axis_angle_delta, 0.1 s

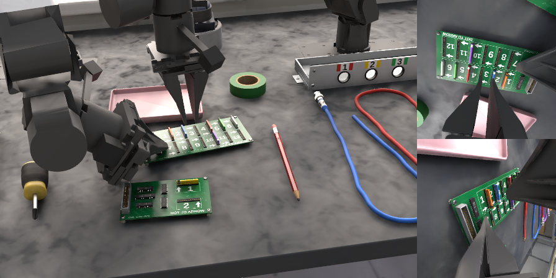R 375 -70 775, -19 75 -63, -12 62 77, 0. L 339 -26 797, 5 4 -100, 21 -98 -2, 13. Camera 987 -26 1176, -84 3 -55, 7 100 -4

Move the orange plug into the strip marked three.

right position: 0.0 0.0 0.0; rotation: 0.25 0.87 -0.43 0.2
left position: 0.9 -2.7 0.0; rotation: -0.47 0.88 0.06 8.8
